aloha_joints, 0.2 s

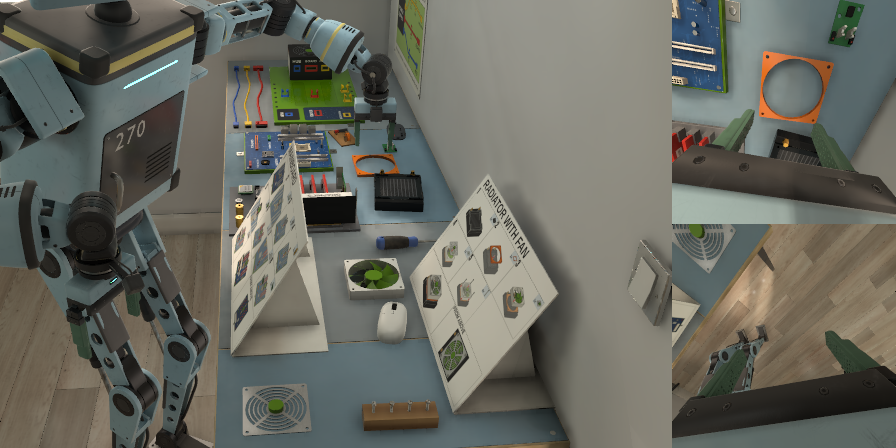R joints 45 86 -35 125 -95 88 -143, 329 -421 207, -1 0 -100, -1 -100 0, 110. L joints 89 87 -100 80 -86 64 -71, 344 651 94, 1 0 -100, 88 47 0, 80. Torso joints 489. Base. Camera 1070 -1150 1021, -36 77 -53, 90 43 2
[1.552, 1.519, -1.752, 1.392, -1.494, 1.120, -1.231, 0.73, 0.778, 1.505, -0.614, 2.181, -1.658, 1.541, -2.487, 1.00, 0.489, 0.000, 0.000, 0.000]

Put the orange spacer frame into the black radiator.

[1.574, 1.474, -1.843, 1.261, -1.421, 1.063, -1.261, 0.73, 0.778, 1.506, -0.615, 2.180, -1.657, 1.539, -2.489, 1.00, 0.489, 0.000, 0.000, 0.000]
